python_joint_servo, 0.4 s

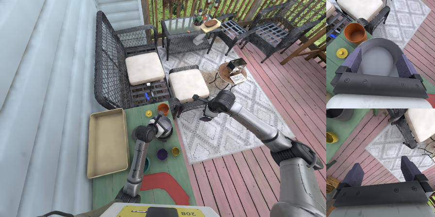R joints 42 48 -54 115 -122 91 -21, 470 -234 285, 14 8 -99, 96 -27 11, 94. L joints -9 -10 -17 118 11 -73 147, 407 9 208, 50 -50 -71, -70 -71 0, 89. Torso joints 548. Base. Camera 219 2 874, 40 1 -92, 4 -100 0
right.servo_j([0.738, 0.834, -0.945, 1.999, -2.137, 1.584, -0.360])
right.gripper.move(0.094)
left.servo_j([-0.155, -0.174, -0.294, 2.058, 0.200, -1.281, 2.571])
left.gripper.move(0.089)
torso.move(0.548)
base.move(0.000, 0.000, 0.000)

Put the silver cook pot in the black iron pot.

right.servo_j([0.738, 0.834, -0.945, 1.998, -2.137, 1.584, -0.361])
left.servo_j([-0.173, -0.176, -0.311, 2.022, 0.195, -1.232, 2.562])
left.gripper.move(0.094)
